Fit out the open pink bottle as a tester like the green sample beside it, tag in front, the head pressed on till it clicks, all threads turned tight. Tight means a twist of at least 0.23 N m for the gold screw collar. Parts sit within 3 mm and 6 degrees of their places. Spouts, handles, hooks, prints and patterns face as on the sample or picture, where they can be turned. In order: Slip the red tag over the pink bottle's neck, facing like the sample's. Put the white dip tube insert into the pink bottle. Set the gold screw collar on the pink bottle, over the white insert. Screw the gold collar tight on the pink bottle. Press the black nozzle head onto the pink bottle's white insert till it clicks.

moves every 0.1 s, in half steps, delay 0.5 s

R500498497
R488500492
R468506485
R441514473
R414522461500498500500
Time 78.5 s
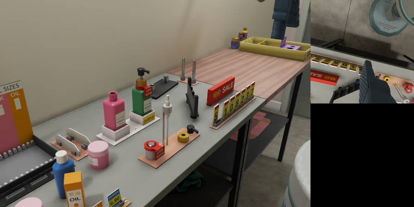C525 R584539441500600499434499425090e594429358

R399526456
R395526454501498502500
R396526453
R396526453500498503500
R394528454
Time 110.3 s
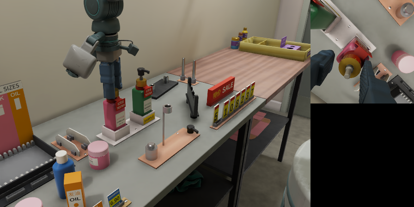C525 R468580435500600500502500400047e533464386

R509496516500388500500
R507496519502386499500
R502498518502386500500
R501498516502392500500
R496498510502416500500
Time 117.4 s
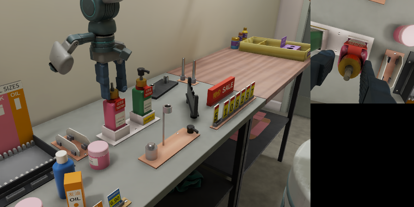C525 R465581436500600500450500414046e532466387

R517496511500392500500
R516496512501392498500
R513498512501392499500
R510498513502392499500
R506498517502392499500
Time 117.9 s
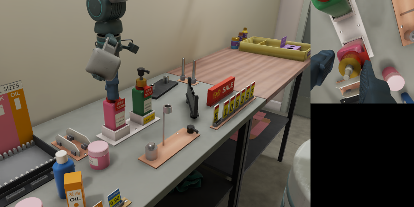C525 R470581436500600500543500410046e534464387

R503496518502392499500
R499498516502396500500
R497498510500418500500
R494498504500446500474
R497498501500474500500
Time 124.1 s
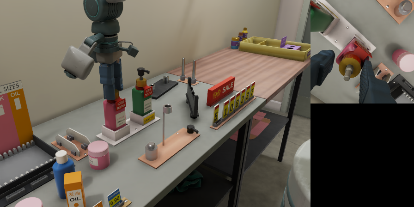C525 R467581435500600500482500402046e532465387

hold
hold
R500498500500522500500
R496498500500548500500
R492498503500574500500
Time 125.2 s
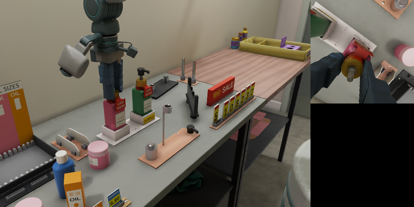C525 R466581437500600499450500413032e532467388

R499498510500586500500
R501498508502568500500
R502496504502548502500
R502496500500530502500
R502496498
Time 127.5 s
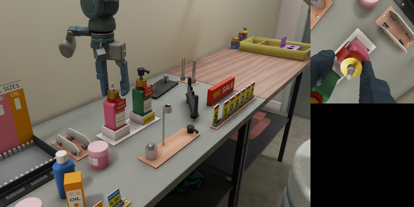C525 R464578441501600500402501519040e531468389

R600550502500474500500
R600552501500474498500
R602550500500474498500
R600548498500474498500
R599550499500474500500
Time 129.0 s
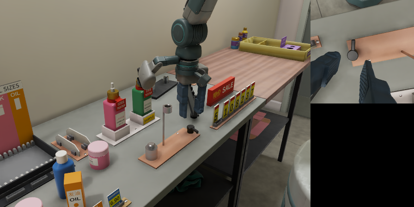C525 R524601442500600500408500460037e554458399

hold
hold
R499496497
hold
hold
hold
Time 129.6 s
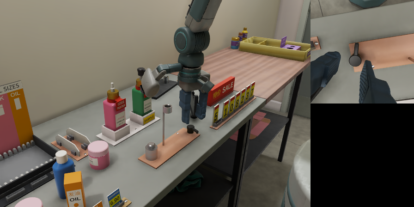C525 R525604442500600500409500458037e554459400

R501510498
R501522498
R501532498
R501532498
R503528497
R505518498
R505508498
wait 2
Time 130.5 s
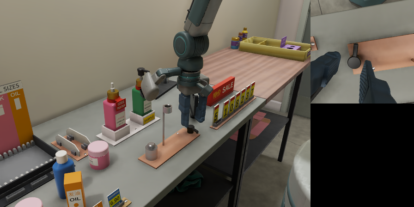C525 R525608442500600500409500458037e553461402

R499498497500500500474
hold
hold
R501496498
hold
hold
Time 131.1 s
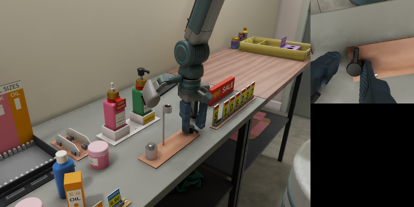C525 R525613442500600500409500458037e551464404

hold
hold
R501486498
R497470497502498501500
R485444493502494501500
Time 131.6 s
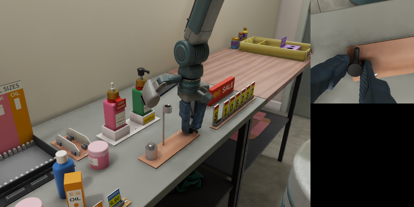C525 R525613442500600500409500458023e551464404

R468426488500492500500
R446418483498490499500
R430424479498488499500
R420430476500488500500
R417434477500488500500
R415434476500488500500
R414436476499488502500
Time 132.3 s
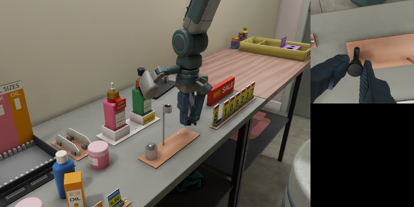C525 R522603441500600500411500455023e553458398

R415436476499488502500
R416438478499486502500
R417438476500488500500
R419440478500488500500
R436450481499490502500
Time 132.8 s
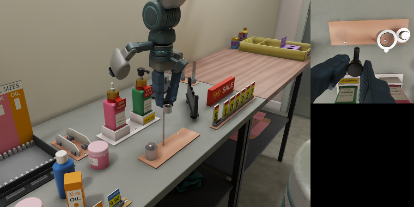C525 R500584435501600500416501445023e548452386

R457466486499494502500
R480482493
hold
hold
R503498500
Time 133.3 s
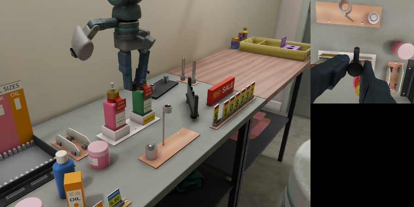C525 R478568430501600500423501436023e542453380

hold
hold
R503498500
hold
hold
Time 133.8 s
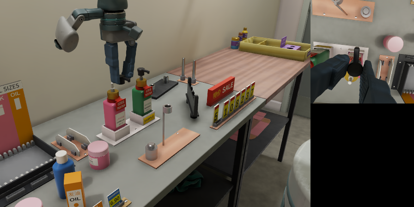C525 R474565429500600500424500435023e541453379

R504498498
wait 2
R491498513
R478498526
R470498535500498500500
R469500537
R477506530
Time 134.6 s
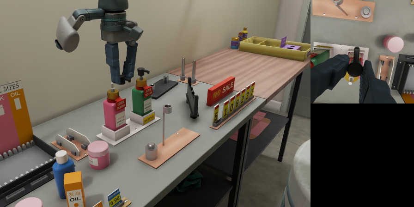C525 R474565429500600500424500435023e541453380

R486514519
R495516509
R500514503
R501514498
R501514498
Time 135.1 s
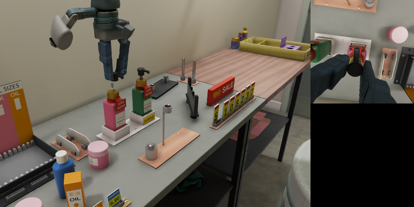C525 R467566437501600500425500434023e536460385

R504520498
R503520500
R504522498
R505528497
R505532497
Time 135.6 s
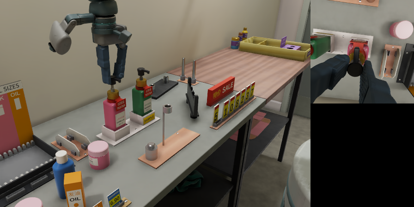C525 R466570438500600500425500434023e534463386

hold
R506532500
hold
hold
R505516497
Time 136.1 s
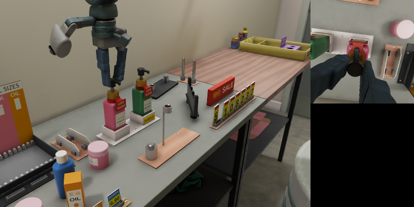C525 R466571438500600501425500434023e533464387

R505502497
R505494497
R507490498
R507488498
R505486497
hold
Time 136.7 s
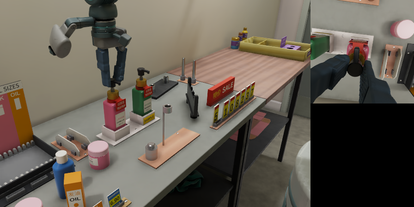C525 R466571438500600500425500434023e533464387

R504490498
hold
hold
hold
R504500498
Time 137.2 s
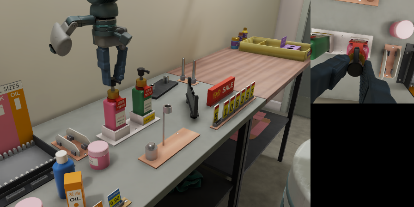C525 R466570438499600500425499434023e535462386

R504504498
hold
R503500500501500498515
hold
hold
hold
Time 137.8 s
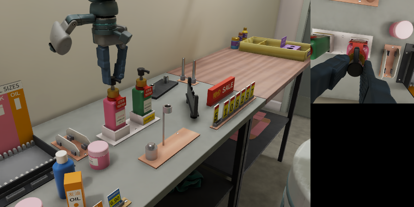C525 R466570438499600500425499434023e535462386

R501496498
R500486497
R500468494500502500540
R504442490500502500540
R514422483500500500540
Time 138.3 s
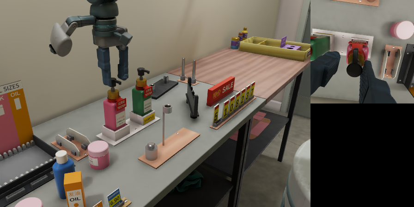C525 R466571438500600500425500434038e534463386

R534420466500498500540
R550432451500500500520
R549452450
R535468462
R520486480
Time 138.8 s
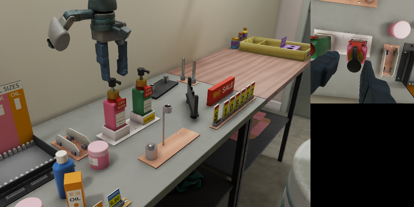C525 R466563437500600500424500435057e537458383

R507494492
hold
hold
hold
hold
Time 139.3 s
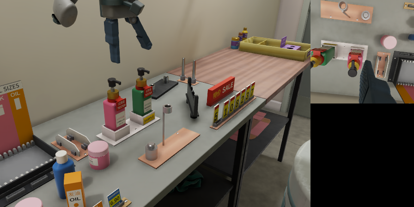C525 R476550427500600501424500435090e547447375

hold
hold
hold
hold
hold
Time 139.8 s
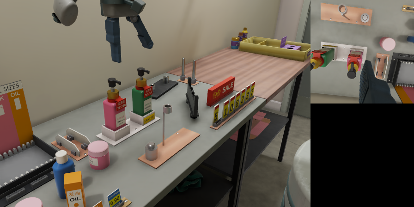C525 R476550427500600500424500435090e547447375

hold
hold
hold
hold
hold
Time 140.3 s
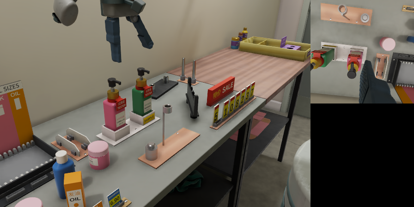C525 R476550427500600500424500435090e547447375

done
